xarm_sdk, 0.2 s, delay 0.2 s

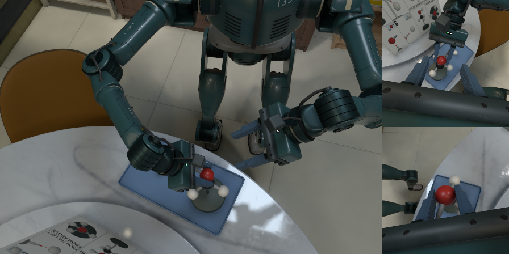R 534 -99 198, -9 60 -79, 99 14 0, 36. L 519 -27 345, 14 -73 -67, -98 -18 -1, 60. Base. Camera 787 -62 967, -45 -11 -89, -12 99 -6
right.set_servo_cartesian([534.3, -98.9, 197.6, -179.7, -37.6, 98.0])
right.set_gripper_position(276)
left.set_servo_cartesian([519.5, -26.6, 345.3, -179.5, -48.0, -79.8])
left.set_gripper_position(467)
base.move(0.0, 0.0, 0.0)

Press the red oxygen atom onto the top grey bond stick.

right.set_servo_cartesian([533.9, -99.2, 193.6, -179.3, -37.4, 98.2])
right.set_gripper_position(0)
left.set_servo_cartesian([519.5, -26.8, 345.4, -179.5, -48.0, -79.8])
base.move(0.1, 0.1, 0.0)
